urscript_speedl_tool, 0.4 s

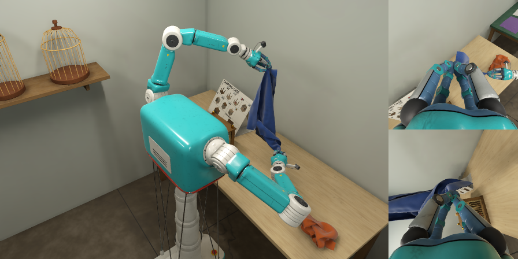R 427 1028 1181, 27 20 94, -73 68 7, 0, tips 0 -5 125, 3 0 127, 0 7 123, -7 0 125. L 356 622 1364, 85 53 2, 29 -43 -85, 0, tips 0 6 124, 5 0 124, 0 -5 127, -8 0 125. Base. Camera 1353, -1 59 81, 100 2 0

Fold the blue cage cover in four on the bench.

speedl(in_tool([0.001, 0.000, 0.004, 0.00, 0.00, 0.00]), a=5) # right
rq_move(255) # right
set_thumb([0.000, 0.000, 0.000]) # right
set_index([0.000, 0.000, 0.000]) # right
set_middle([0.000, 0.000, 0.000]) # right
set_ring([0.000, 0.000, 0.000]) # right
speedl(in_tool([0.000, 0.000, 0.000, 0.00, 0.00, 0.00]), a=5) # left
rq_move(255) # left
set_thumb([0.000, 0.000, 0.000]) # left
set_index([0.000, 0.000, 0.000]) # left
set_middle([0.000, 0.000, 0.000]) # left
set_ring([0.000, 0.000, 0.000]) # left
set_base([0.000, 0.000, 0.000])
